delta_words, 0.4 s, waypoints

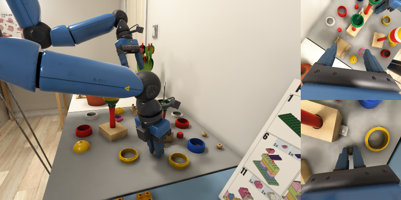R 32 323 434, 18 97 18, 71 0 -71, 17. L -67 118 737, 33 88 -33, -70 0 -71, 75. Base. Camera 339, 1 34 94, 100 -4 0

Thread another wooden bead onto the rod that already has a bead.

R up 16 away 1 close 17 L right 0 tipaway 0
